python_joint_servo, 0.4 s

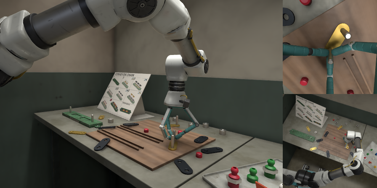R joints -34 125 15 86 -59 64 73, 552 -445 8, 0 0 -100, -39 92 0, 6, tips 0 -8 167, 8 5 167, -8 5 167. Torso joints 258. Base. Camera -78 -782 285, 78 62 -13, 62 -78 2
arm.servo_j([-0.599, 2.178, 0.270, 1.502, -1.038, 1.115, 1.277])
arm.gripper.move(0.006)
arm.move_thumb(0.000, -0.008, 0.167)
arm.move_index(0.008, 0.005, 0.167)
arm.move_middle(-0.008, 0.005, 0.167)
torso.move(0.258)
base.move(0.000, 0.000, 0.000)

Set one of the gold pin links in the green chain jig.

arm.servo_j([-0.440, 2.151, 0.235, 1.591, -1.063, 1.201, 1.279])
arm.gripper.move(0.000)
arm.move_thumb(0.000, -0.004, 0.164)
arm.move_index(0.002, 0.001, 0.163)
arm.move_middle(-0.001, 0.001, 0.163)
